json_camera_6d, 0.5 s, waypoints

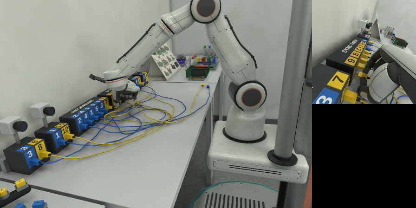R -185 -1 1155, -20 73 66, 34 -58 74, 2, tips 25 50 154, 26 82 156, 9 64 89, -14 61 79, -31 59 72. Base. Camera 429, -8 -93 -36
{"arm": {"position": [-0.185, -0.001, 1.155], "rotation": [-0.920, -0.370, 0.129, 0.337, -0.578, 0.744], "gripper": 0.002, "thumb": [0.025, 0.050, 0.154], "index": [0.026, 0.082, 0.156], "middle": [0.009, 0.064, 0.089], "ring": [-0.014, 0.061, 0.079], "little": [-0.031, 0.059, 0.072]}, "base": [0.000, 0.000, 0.000]}

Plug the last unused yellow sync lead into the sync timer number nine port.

{"arm": {"position": [-0.193, -0.002, 1.158], "rotation": [-0.920, -0.369, 0.128, 0.336, -0.578, 0.744], "gripper": 0.000, "thumb": [0.026, 0.054, 0.152], "index": [0.027, 0.077, 0.154], "middle": [0.009, 0.064, 0.089], "ring": [-0.015, 0.061, 0.079], "little": [-0.030, 0.059, 0.073]}, "base": [0.000, 0.000, 0.000]}
